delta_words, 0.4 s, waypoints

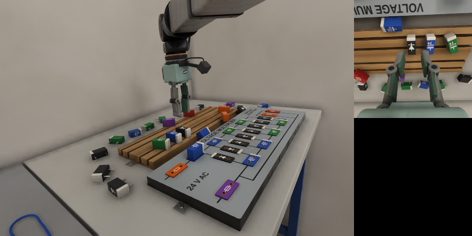R 0 152 571, 2 100 -1, -63 0 -77, 30. Base. Camera 256, -3 30 95, 100 9 0

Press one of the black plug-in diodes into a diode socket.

R left 1 down 11 away 6 tipaway 1 tipleft 1
